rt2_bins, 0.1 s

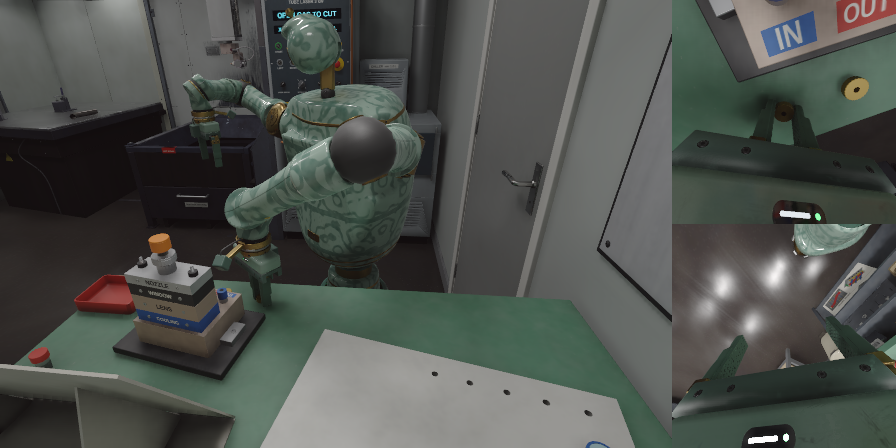R 293 -362 186, 0 0 -100, 0 100 0, 110. L 410 175 13, 0 0 -100, 9 -100 0, 24. Base. Camera 659 779 497, -54 -72 -44, -79 61 -2

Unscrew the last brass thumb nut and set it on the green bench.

0 128 128 128 128 128 128 0 128 128 128 128 128 128 176 128 128 128
